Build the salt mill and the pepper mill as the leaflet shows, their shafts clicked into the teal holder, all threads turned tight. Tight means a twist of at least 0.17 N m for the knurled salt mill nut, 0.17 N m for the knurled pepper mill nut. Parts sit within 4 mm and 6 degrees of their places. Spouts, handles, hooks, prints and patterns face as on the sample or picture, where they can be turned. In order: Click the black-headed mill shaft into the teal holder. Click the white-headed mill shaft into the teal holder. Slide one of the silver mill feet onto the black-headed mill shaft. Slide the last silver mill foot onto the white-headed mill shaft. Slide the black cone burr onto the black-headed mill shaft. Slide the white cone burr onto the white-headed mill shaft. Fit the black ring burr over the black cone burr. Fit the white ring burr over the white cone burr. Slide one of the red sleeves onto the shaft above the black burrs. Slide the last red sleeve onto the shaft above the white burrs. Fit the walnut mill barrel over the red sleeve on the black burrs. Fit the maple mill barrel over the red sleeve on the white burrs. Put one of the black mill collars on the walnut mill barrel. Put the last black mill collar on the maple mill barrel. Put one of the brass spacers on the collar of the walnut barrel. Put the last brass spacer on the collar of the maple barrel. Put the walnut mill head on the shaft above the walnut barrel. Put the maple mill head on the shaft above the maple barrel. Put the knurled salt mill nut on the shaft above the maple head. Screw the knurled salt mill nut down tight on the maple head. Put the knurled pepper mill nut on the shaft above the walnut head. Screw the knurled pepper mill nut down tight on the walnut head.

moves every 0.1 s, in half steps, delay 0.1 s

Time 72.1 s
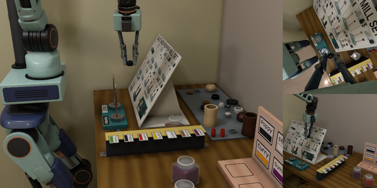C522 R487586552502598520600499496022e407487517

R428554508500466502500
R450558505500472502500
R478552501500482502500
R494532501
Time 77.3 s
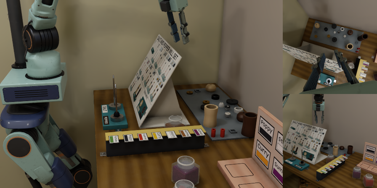C522 R543571575527594519558500418039e441487536

R574538524501538494500
R570546522501540494500
R564552523501538494500e555528529
R561560519501538494500
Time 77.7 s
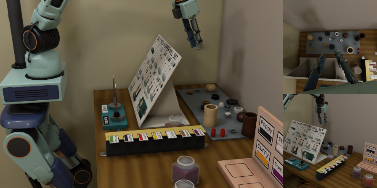C522 R556579579533594512535499407039e451491541

R559566518501540494500
R555568518501538494500
R555574518501538494500
R555576518501538494500
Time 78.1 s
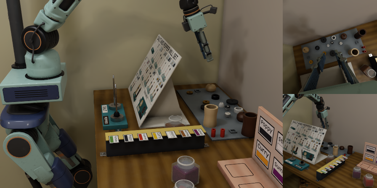C522 R569593584538592502508499400039e463499549

R553582519499538494500
R551586517499538494500
R549594515499540494500
R546598514499538496500
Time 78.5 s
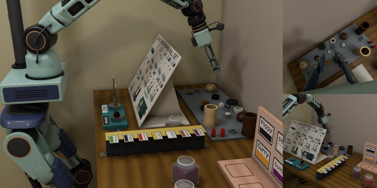C522 R580610588540591491479500402039e475510562

R536604511499536496500
R527604506499532496500e539586545
R514590502499524496500e529570530
R506570497499514496500
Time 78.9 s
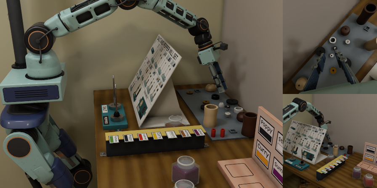C522 R587632590539590480455500411039e485529574

R500538498
R498512498
R498500498500500500500
hold
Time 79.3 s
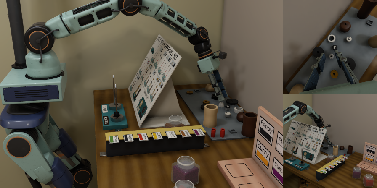C522 R587638590539589478451500413039e487535577

R500502500
R500504500
R500518500
R500534498
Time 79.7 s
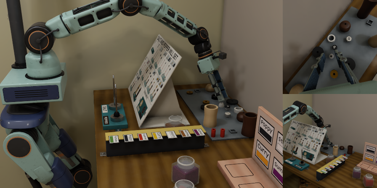C522 R587639590539590478451500413039e487535577

R498540498
R500532500
R500516502
hold
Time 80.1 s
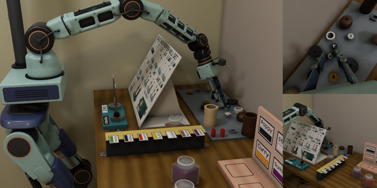C522 R587646590539590478451500413039e488539578

hold
R500500500500500500478
hold
hold
hold
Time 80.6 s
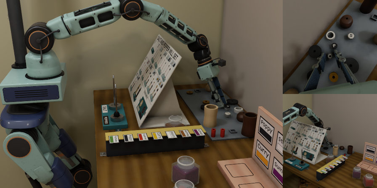C522 R587646590539590478451500413029e489539578

hold
hold
R500500500500500500493
R500500500500500500504
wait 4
R500474500
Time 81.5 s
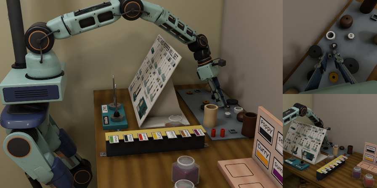C522 R587646590539590478451500413022e489539578

R498446500500498500500
R496416501500488500500
R494404499500476502500
R492400499500468502500
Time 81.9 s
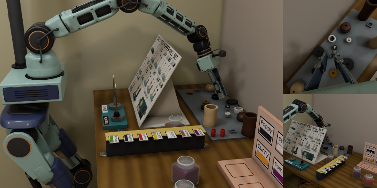C522 R587631590541589482459500409022e485528574

R486406498500464502500e470430446
R480414499498462500500e465434442
R476418499500462500500
R470422500500462502500
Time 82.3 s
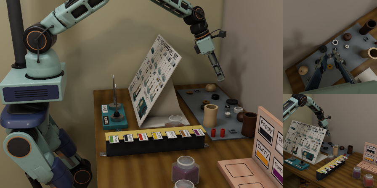C522 R583614590544589492483500402022e479516565

R465426499500462502500
R461432497500462502500
R459438498500462502500
R455442498498462502500
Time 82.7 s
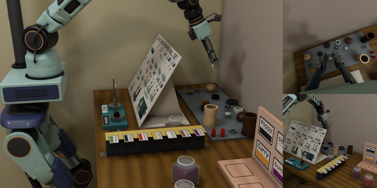C522 R575596590544589506514500401022e468503552

R453444497498460502500
R451448497500462502500
R449452497500462502500
R447456497500462502500e462486447
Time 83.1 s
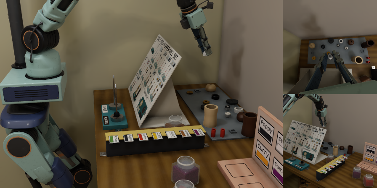C522 R564584589541590518542499409022e458496542

R445460496500462502500
R443464494500462502500
R439466497500460502500
R437470497500460502500
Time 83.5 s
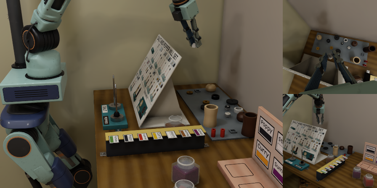C522 R551576588534590528566498425022e450494532

R437476495500462502500
R436482493500462502500
R432486494501462504500e473508455
R430492494501462504500
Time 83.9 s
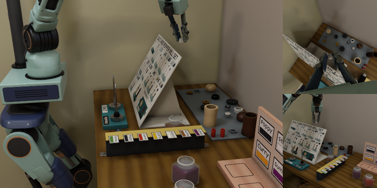C522 R539571587526590536583498444022e444493526

R430498494500462502500
R430502494500462502500
R428506494501460504500
R428512494501460504500
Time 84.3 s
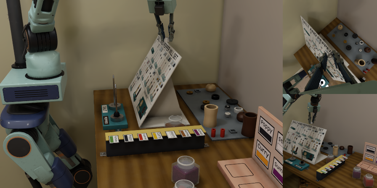C522 R522571586513590542596498473022e436495515

R430518492500462502500
R430520492500462502500
R428524494500462502500
R428528494500462502500e495528462
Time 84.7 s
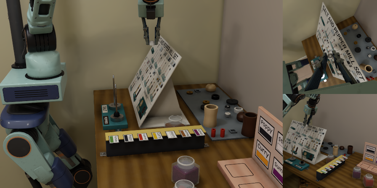C522 R507575585500590544600499502022e433499508

R428530492500462502500
R428532490498462502500
R424534493498460502500
R422536493500462502500
